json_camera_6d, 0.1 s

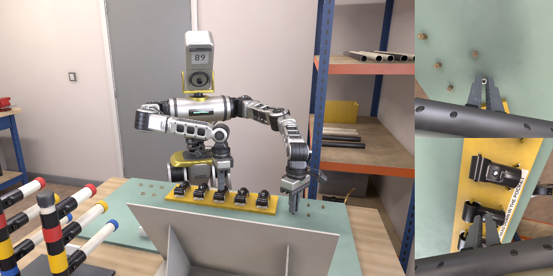R 52 182 1147, 2 96 29, -16 -28 95, 8. L 300 244 1050, 2 96 29, -74 21 -64, 9. Base. Camera 582, -2 -96 -29
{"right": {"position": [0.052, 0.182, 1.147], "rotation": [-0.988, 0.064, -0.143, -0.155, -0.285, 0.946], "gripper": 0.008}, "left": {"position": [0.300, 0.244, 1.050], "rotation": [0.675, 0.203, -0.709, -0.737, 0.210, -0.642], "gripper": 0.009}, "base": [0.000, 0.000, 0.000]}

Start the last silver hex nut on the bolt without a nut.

{"right": {"position": [0.052, 0.182, 1.147], "rotation": [-0.778, 0.198, -0.597, -0.628, -0.214, 0.748], "gripper": 0.009}, "left": {"position": [0.300, 0.244, 1.050], "rotation": [0.675, 0.203, -0.709, -0.737, 0.210, -0.642], "gripper": 0.000}, "base": [0.000, 0.000, 0.000]}
